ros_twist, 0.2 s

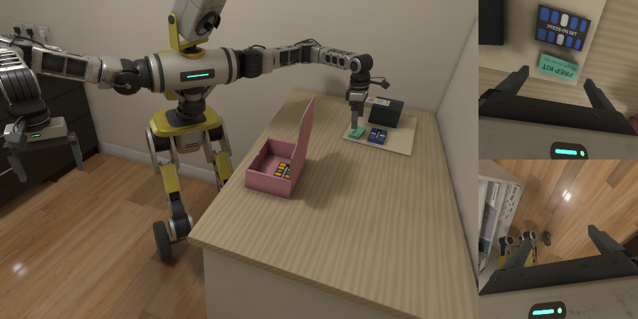R 376 -444 153, 0 0 -100, 0 -100 0, 110. L 297 565 68, 13 10 -99, 61 -79 0, 108. Base. Camera 1097 -290 600, -75 34 -56, 40 92 2

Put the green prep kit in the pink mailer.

right_twist: {linear: {x: 0.000, y: 0.000, z: 0.000}, angular: {x: 0.00, y: 0.00, z: 0.00}}
right_gripper: {position: 0.110}
left_twist: {linear: {x: 0.016, y: 0.012, z: -0.071}, angular: {x: 0.00, y: 0.00, z: -0.31}}
left_gripper: {position: 0.108}
cmd_vel: {linear: {x: 0.000, y: 0.000}, angular: {z: 0.00}}
